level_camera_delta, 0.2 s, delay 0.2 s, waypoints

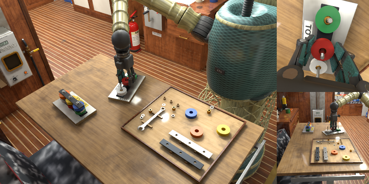R -127 742 986, -1 100 0, 87 1 -49, 49. Camera 1653, -6 64 76, 100 9 0

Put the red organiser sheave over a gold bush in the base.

R500508500500500499492
